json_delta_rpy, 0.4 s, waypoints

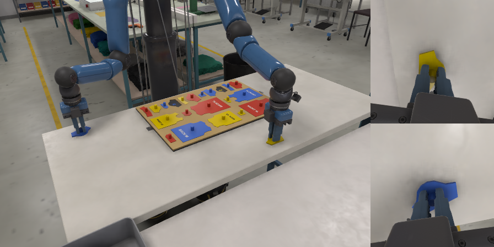R 343 -456 19, 0 0 -100, 10 -99 0, 13. L 664 223 20, 0 0 -100, -100 -6 0, 13. Base. Camera 1391 -328 630, -81 24 -53, 31 95 -4

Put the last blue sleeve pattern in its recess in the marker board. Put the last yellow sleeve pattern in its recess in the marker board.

{"right": {"position": {"x": -0.8, "y": 6.7, "z": 36.9}, "rotation": {"roll": -0.1, "pitch": -0.1, "yaw": -1.8}, "grip": 0.00}, "left": {"position": {"x": -7.4, "y": -0.1, "z": 35.6}, "rotation": {"roll": 0.0, "pitch": -0.1, "yaw": 1.5}, "grip": 0.00}, "base": {"forward": 0.0, "left": 0.2, "turn_left": 0.0}}
